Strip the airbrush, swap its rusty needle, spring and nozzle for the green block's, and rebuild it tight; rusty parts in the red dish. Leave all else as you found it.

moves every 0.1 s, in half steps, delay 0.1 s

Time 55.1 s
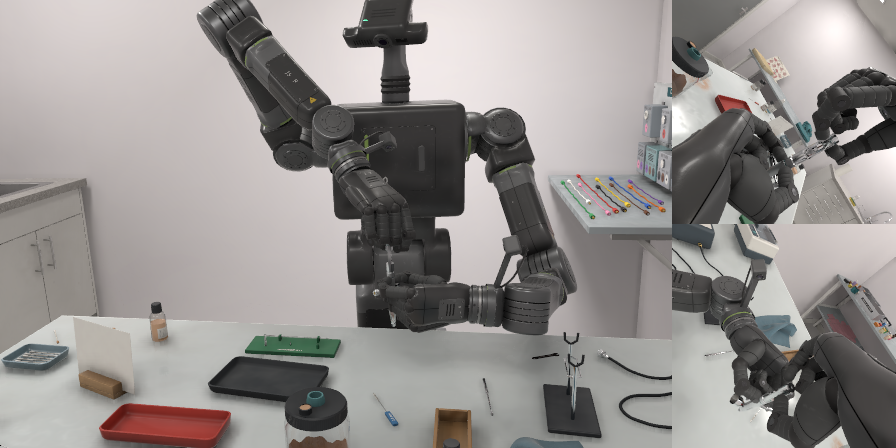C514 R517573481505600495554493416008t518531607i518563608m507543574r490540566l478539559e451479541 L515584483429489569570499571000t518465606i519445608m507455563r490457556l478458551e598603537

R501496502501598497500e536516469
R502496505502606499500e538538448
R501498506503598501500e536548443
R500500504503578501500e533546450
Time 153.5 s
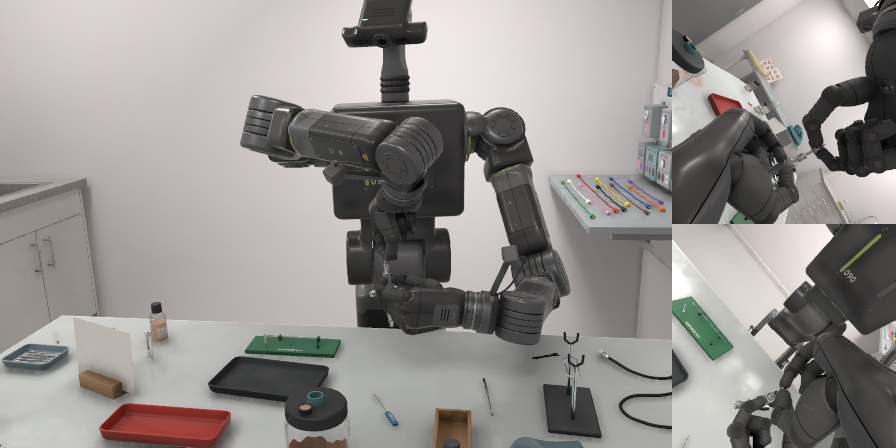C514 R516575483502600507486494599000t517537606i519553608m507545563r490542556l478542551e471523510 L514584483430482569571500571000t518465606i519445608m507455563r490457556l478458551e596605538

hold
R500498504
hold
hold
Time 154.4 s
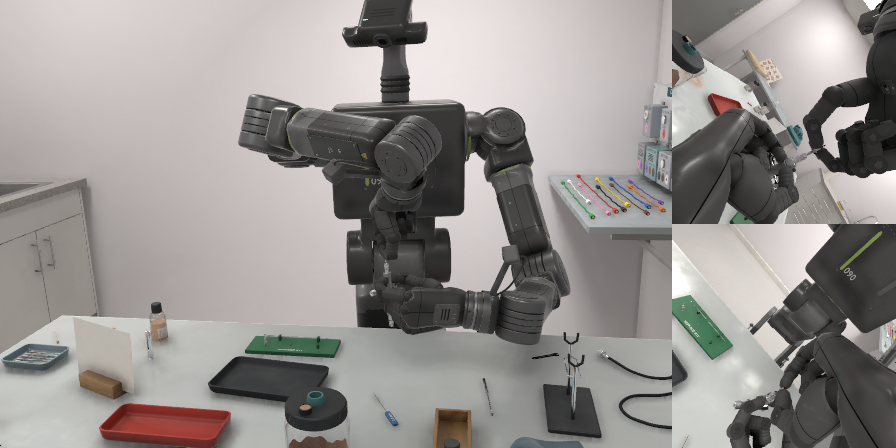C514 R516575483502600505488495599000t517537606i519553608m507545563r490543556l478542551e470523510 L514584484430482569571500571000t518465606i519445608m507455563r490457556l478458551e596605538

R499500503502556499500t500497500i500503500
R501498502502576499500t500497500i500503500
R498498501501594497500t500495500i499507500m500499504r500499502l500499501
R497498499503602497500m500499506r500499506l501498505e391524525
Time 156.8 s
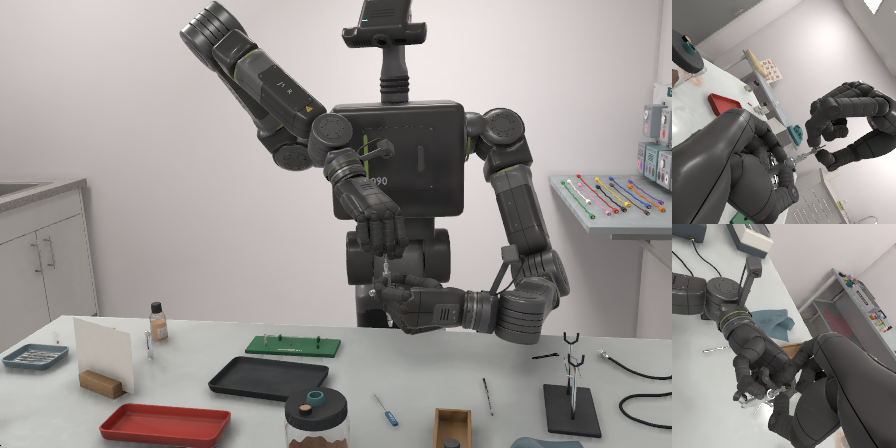C514 R515576482506600494552492415006t517532606i518562608m507544574r490540566l479539560e444484538 L514584484430482569571500571000t518465606i519445608m507455563r490457556l478458551e596605538

R502498504502596499500e536520462
R502498504502606499500
R500500504504598498500e571512462
R501498506503582501500e558520463
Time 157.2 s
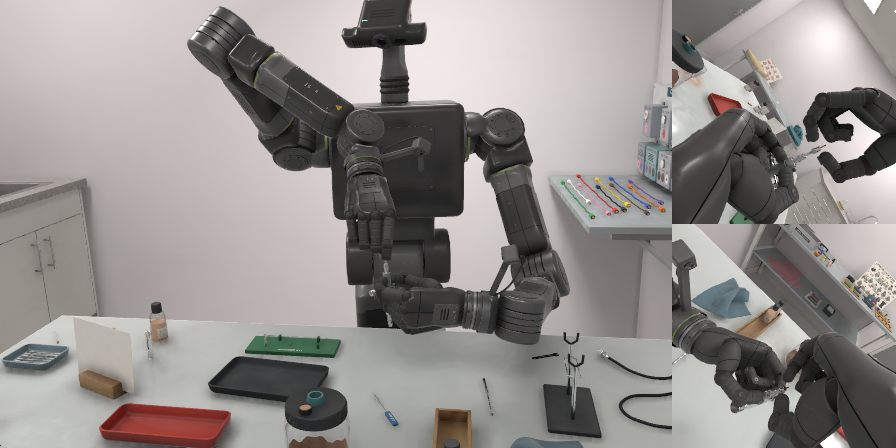C514 R515575482504600493495493400006t517532606i518562608m507544574r490540566l479539560e451487532 L514584484430482569571500571000t518465606i519445608m507455563r490457556l478458551e596605538

R501498506503554501500e531528466
R500500504502526499500
R499498503500508500500
R499498503
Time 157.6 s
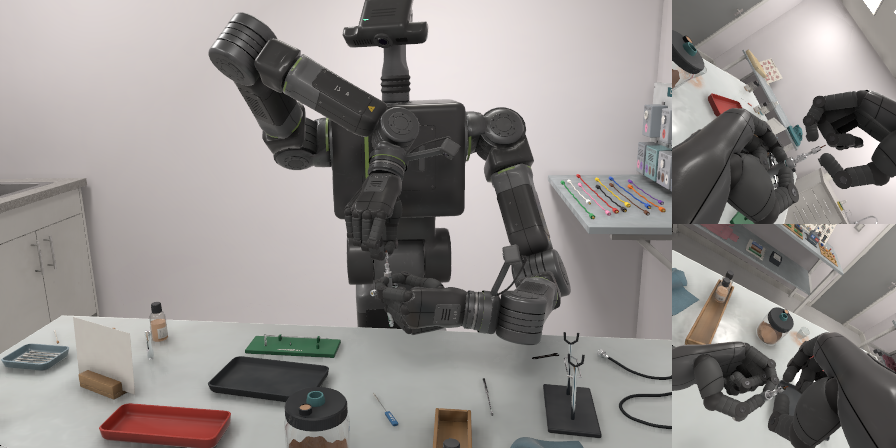C514 R515575483501600493455495411006t517532606i518562608m507544574r490540566l479539560e458491526 L514584483430482569571500571000t518465606i519445608m507455563r490457556l478458551e596605538

hold
hold
R501498502502498504500t500503500i500497499e500506496
R500498500501496508500t500505500i500494499e503512492
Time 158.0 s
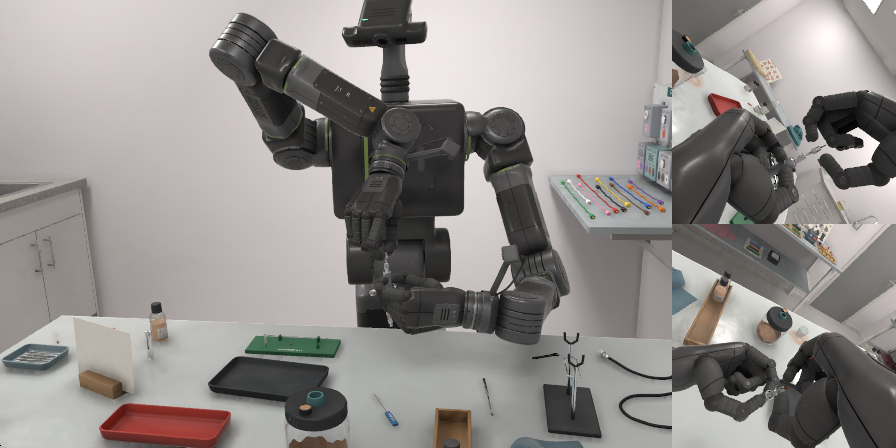C514 R515575483501600493454494411006t517532606i518562608m507544574r490540566l479539560e459490526 L514584484430482569571500571000t518465606i519445608m507455563r490457556l478458551e596605538

R501498502501492506500e496516491
R501500502499488503500i500495500
R501498502500478500500i500495500
R501498502500466500500t500501500
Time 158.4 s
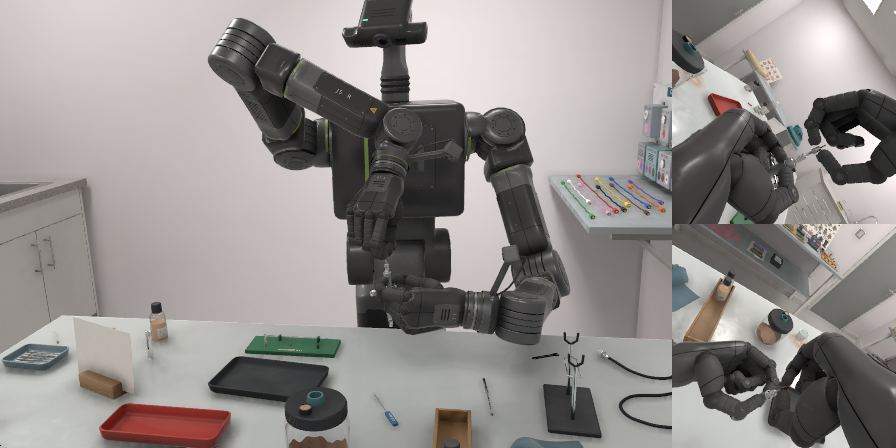C514 R515575482497600494459493409000t517536606i519557608m507544574r490540566l479539560e458493525 L514584483430482569571500571000t518465606i519445608m507455563r490457556l478458551e596605538

R498498501500450500500t500502500i500495500
R498498501500436500500t500500499i500499499
R498498501500430500500t501502497i501497497m500500498r500500498l500501498
R501498502500426500500t501504497i501496497m500500497r500500497l501500497
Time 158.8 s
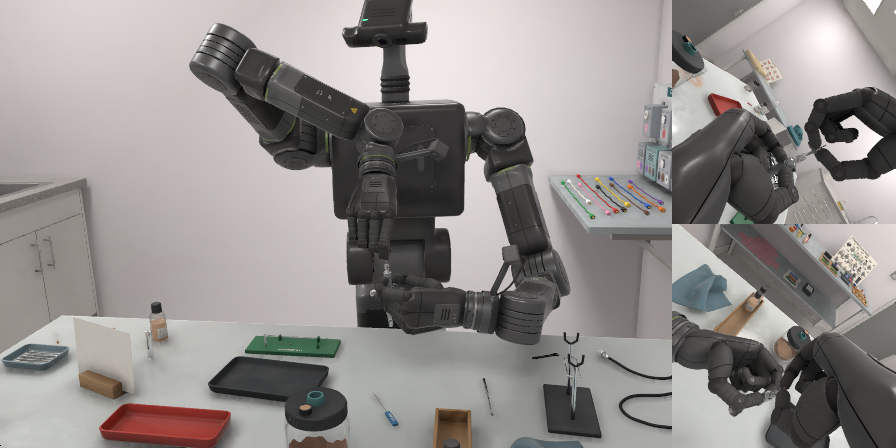C514 R515575482499600493492493401000t517537607i519554609m507544574r490540566l479539560e448495527 L514584484430482569571500571000t518465606i519445608m507455563r490457556l478458551e596605538

R501498502500426500500m500500497l501500497e435522522
R503498501500428500500t501505498i501495498m500500497r500500497l501501497
R503498501501428502500m500500497r500500497l501500498
R503498503501430502500m500500497l500500498
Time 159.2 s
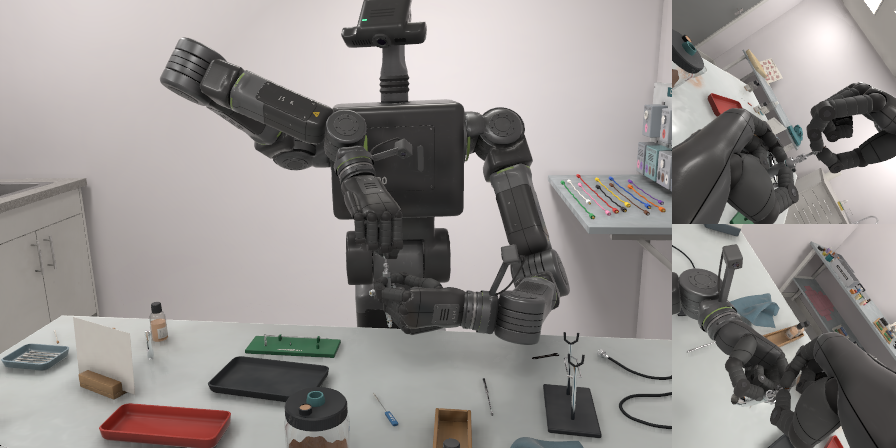C514 R515575482502600494543494410000t518537606i519553608m507544570r490540562l479539556e434499531 L514584484430482569571500571000t518465606i519445608m507455563r490457556l478458551e596605538

R503498501500432500500t500505498m500500497r500500497l500500498
R503498501500434500500e461568491
R503498501500434500500m500500497r500501497l500501498e462598480
R499500503500430500500
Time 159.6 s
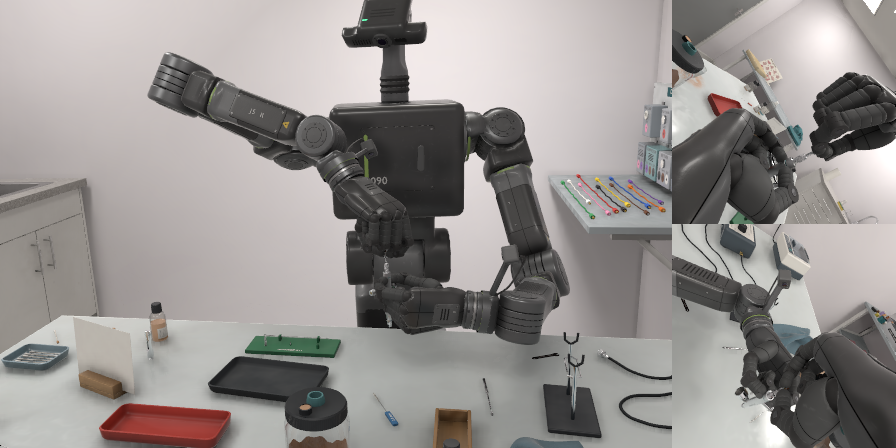C514 R516575482504600496580494440000t517537606i519553608m507544567r491540559l479540554e427507532 L514584484430482569570500571000t518465606i519445608m507455563r490457556l478458551e596605538

R502500504500426500500m500500497l500501498
R504500505500426500500t501505498m500501498r499501499
R504498505500426500500i501494497l500501499
R504498505500426500500r499501499e541538464
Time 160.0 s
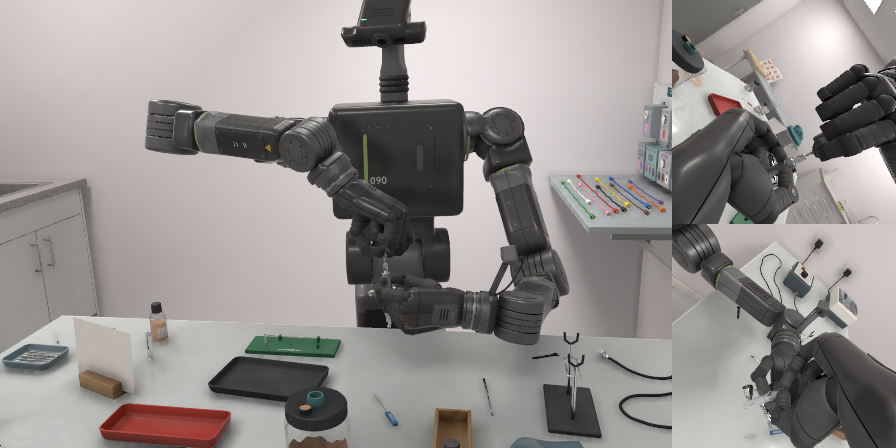C514 R516575482505600499599495486000t517537606i519553608m507544563r490541557l479541552e425524526 L514584484430482569571500571000t518465606i519445608m507455563r490457556l478458551e595605538

R504498505501426502500r500501499
R503500503499426503500i500495497
R502500504498426501500t501504498i500496497e563512465
R502500504500426500500t501502499i500497498m500500501r500500501l500500501
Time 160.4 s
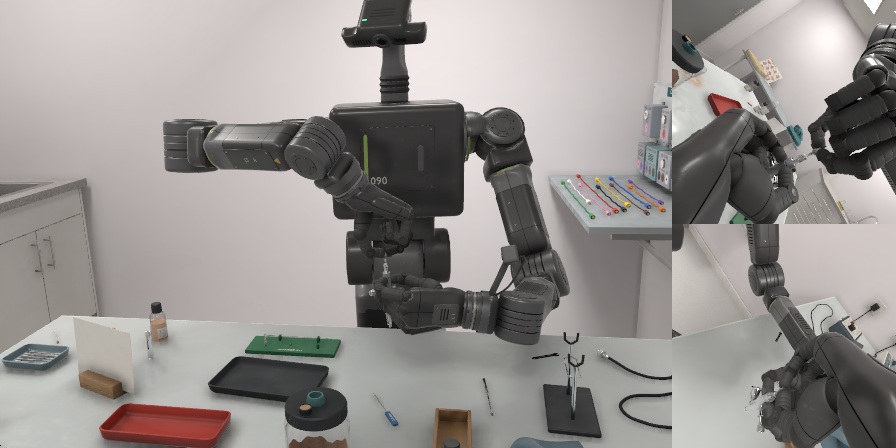C514 R516575482505600502592495538000t517537606i520553608m507545563r490542556l478542551e435531519 L514584484430482569571500571000t518465606i519445608m507455563r490457556l478458551e596605538

R502498504501426502500t501503499m500500502r500500502l500499502
R502498504501428502500i501496498
R501500506499428503500t501504498l501500500e577490477
R499500507499426503500t500504499l501500500
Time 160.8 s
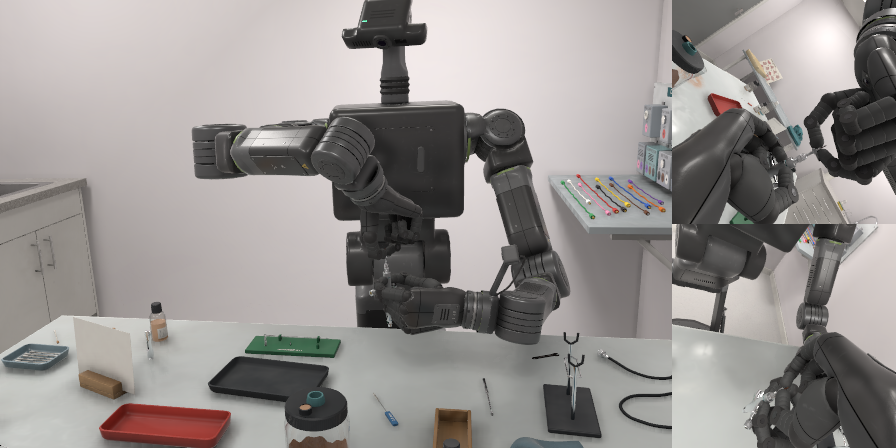C514 R517575483504600504561494579000t518537606i519553608m507545565r490542558l478541553e449533513 L514584484430482569571500571000t518465606i519445608m507455563r490457556l478458551e596605538

R500498504501426502500t500504498r500500499e574488489
R500500504501428502500e574486489
R499498503500436500500e564466496
R497498503500446500500t501505498i501495497m500500499l500500499e554450502
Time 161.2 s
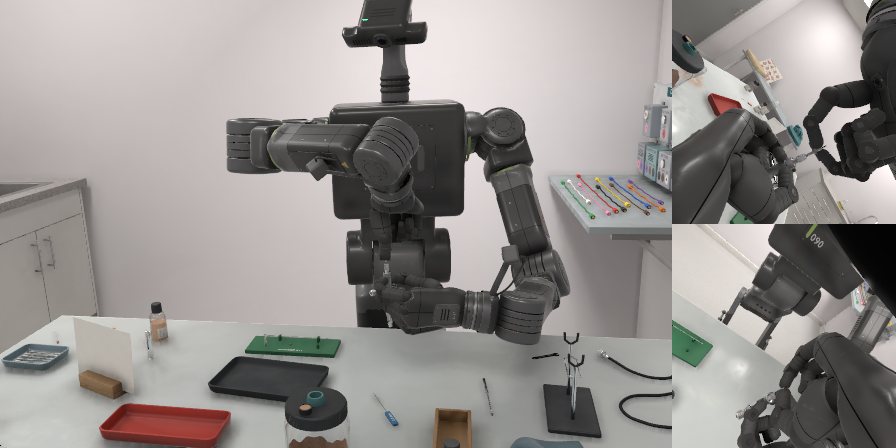C514 R516575483500600506513494599000t518537606i519553608m507545565r490542558l479541553e464530510 L514584484430482569571500571000t518465606i519445608m507455563r490457556l478458551e596605538

R497498503500466500500t501504498r500501499l500501499e534458507
R499496503498484501500t501502499i500497498r499500500
Rm500499502r500500501l500500501
Rr500499502l500499502
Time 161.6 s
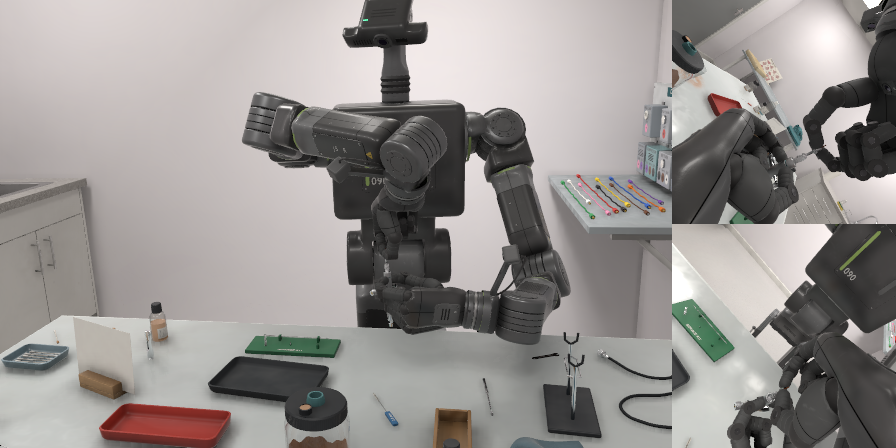C514 R516575483499600505486494599000t518537606i520553608m507545564r490543557l478542552e472522511 L514584484430482569571500571000t518465606i519445608m507455563r490457556l478458551e596605538

Rm500499503r500499502
Ri500498499m500500501
R500498504500502500500t500501500i500499500m500500499r500500499l500500499
R500498504499506498500t500499500i500501500l500501499
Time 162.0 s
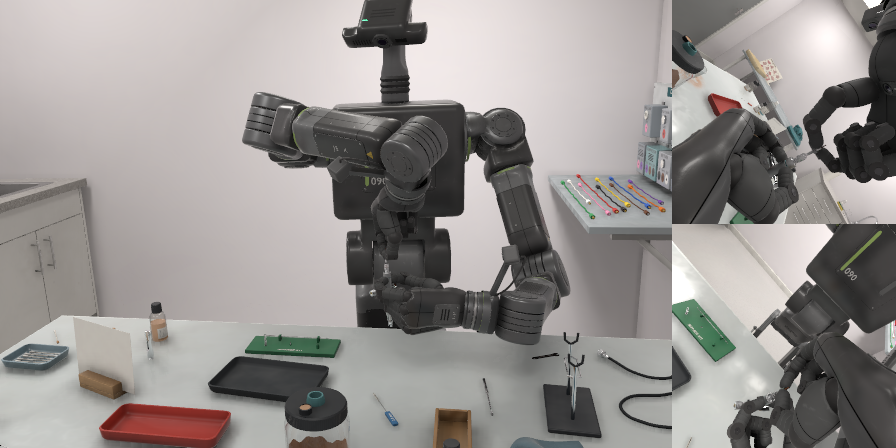C514 R516575483498600505486495599000t518536606i519553608m507544567r490541559l478541554e472522511 L514584483430482569571500571000t518465606i519445608m507455563r490457556l478458551e596605538

R499498503501518497500t500498500r500501499
R499498503502534499500t500497500i500502500
R500500500500558500500i500503500e458500503
R500498500500578500500t500495500i499507500m500500501r500500501l500499501
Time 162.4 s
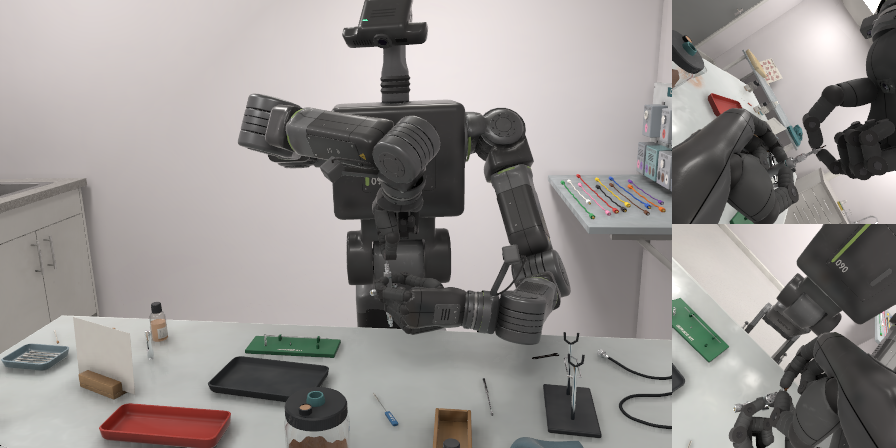C514 R516575483500600506499494600000t518535606i519554608m507544565r490542558l478542553e469523511 L514584484430482569571500571000t518465606i519445608m507455563r490457556l478458551e596605538

R498498501499594498500t500497500i499507499m500500505r500499504e407510513
R498498501499602498500t500499500i499505500m500500506r500499505l501498503e391526520
R498498501499608498500m499500506r500500504l501499503
R497496499499608498500m499500504r500500502
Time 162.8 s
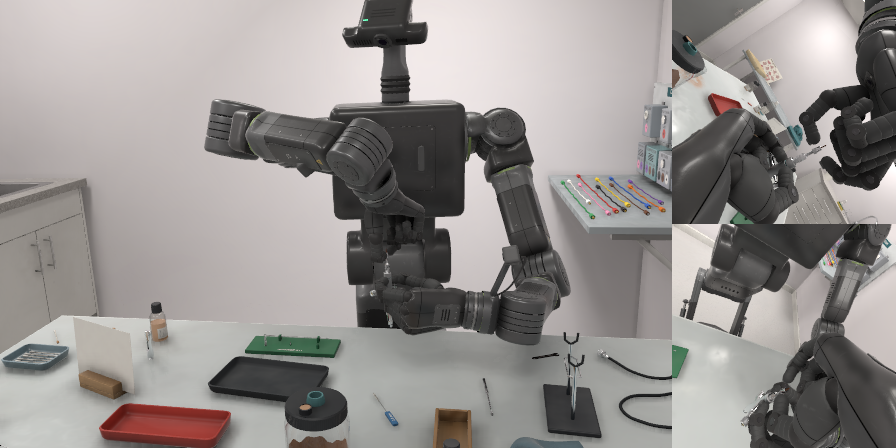C514 R517576483503600505558495582006t518531606i518562608m507543569r490541561l478540554e452525513 L514584483430482569571500571000t518465606i519445608m507455563r490457556l478458551e596605538

R498496501499608498500r500500502l500500502e403474552
R498496501497606499500m500500502
R500496500497604499500r500500502l500500502e439440555
R501496502498598496500r500499501
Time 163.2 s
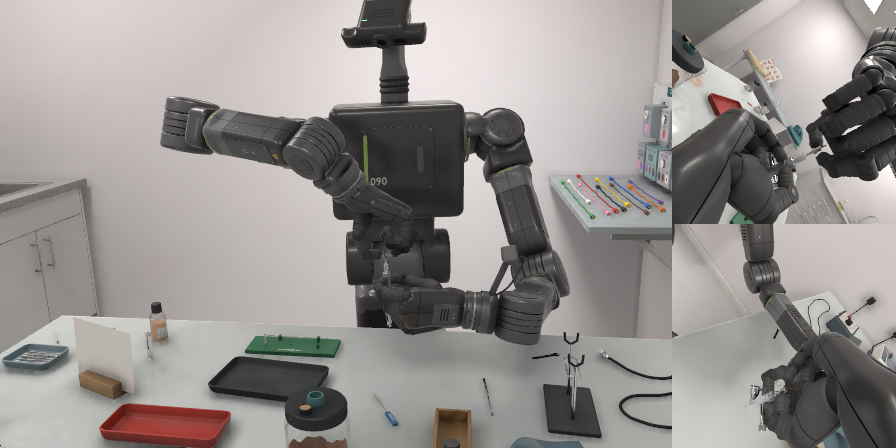C514 R516576482505600501598495518006t518532606i518563608m506543573r490541564l478540557e432520523 L514584484430482569571500571000t518465606i519445608m507455563r490457556l478458551e596605538

R501496502498588496500r500499501l501500502e499400547
R502498504499578498500r500499501
R503496503500572500500
R503496503500556500500
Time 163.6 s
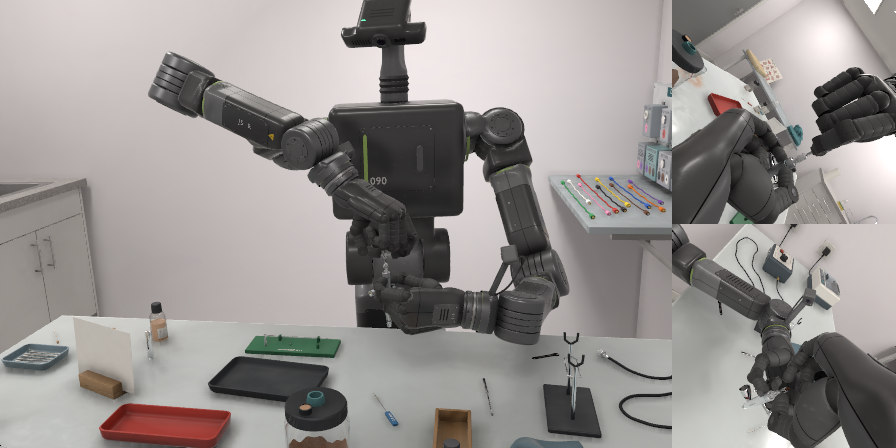C514 R516576482505600497589494456006t518532606i518563608m506543574r490540566l479539559e431501533 L514584484430482569571500571000t518465606i519445608m507455563r490457556l478458551e596605538

R501496502500540500500e596402534
R498498501500530500500e562448521
R496498502500528500500e534476511
R496500502500526500500e511494504
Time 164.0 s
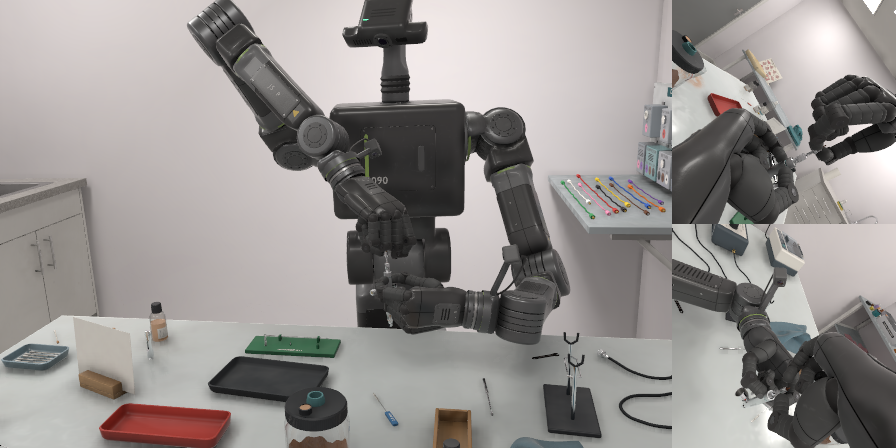C514 R516575482504600495571494430006t518532606i518563608m506543574r490540566l479539559e448481539 L514584484430482569571500571000t518465606i519445608m507455563r490457556l478458551e596605538

R499498503500526500500
R501498502499526498500e483516490
R501496502499526498500
R501498502500542500500
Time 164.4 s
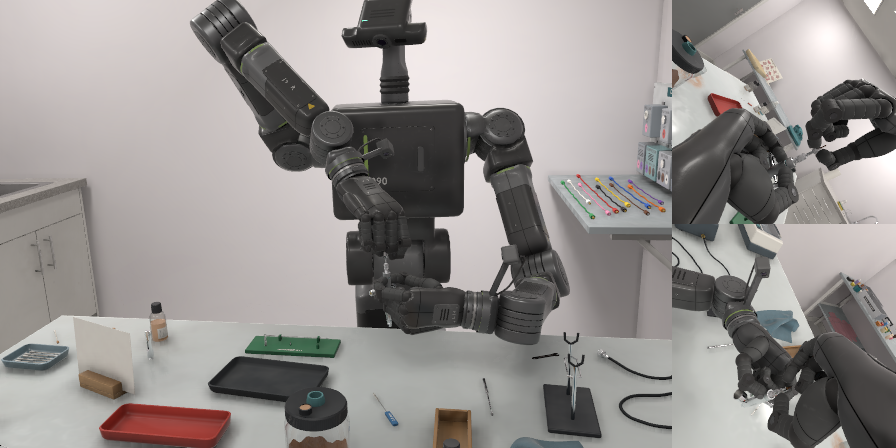C514 R515576482503600495557494418006t518532606i518563608m506543574r490540566l479539559e448481539 L514584484430482569571500571000t518465606i519445608m507455563r490457556l478458551e596605538

R501498502500572500500e520512476
R502498504500596500500e526532456
R500496504500606500500e543536448
R498500505500598500500e561528455
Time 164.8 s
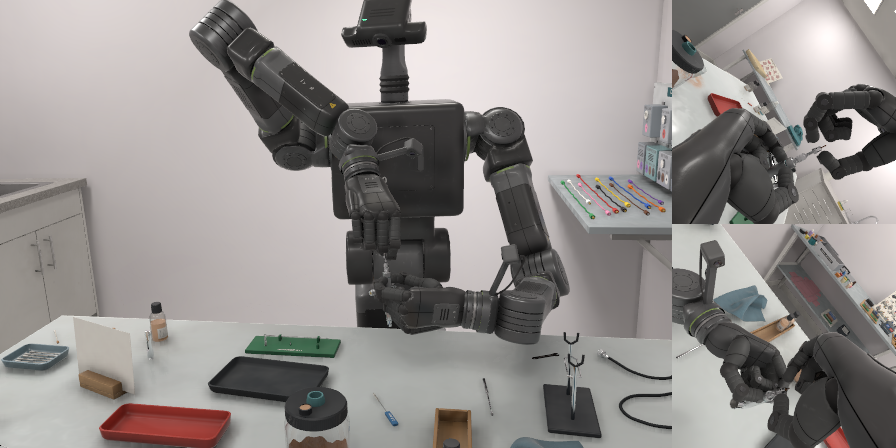C514 R515575482501600493514493401006t518532606i518563608m506543574r490540566l479539559e450485534 L514584484430482569571500571000t518465606i519445608m507455563r490457556l478458551e596605538

R500498504498582501500e557526461
R502498505500554500500e535528469
R500500504500526500500
R497500503500508500500
